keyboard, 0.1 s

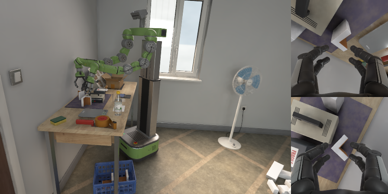R -636 515 1715, 14 94 -31, -90 -1 -43, 53, tips 18 -35 147, 18 34 147, -18 34 147, -18 -35 147. L -532 512 1546, -31 91 -27, 66 0 -75, 53, tips 18 35 147, 18 -34 147, -18 -34 147, -18 35 147. Base. Camera 657, 2 33 95, 100 -6 0

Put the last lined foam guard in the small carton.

R> r2 s2 i4 j2 L> a3 f10 s1 x1
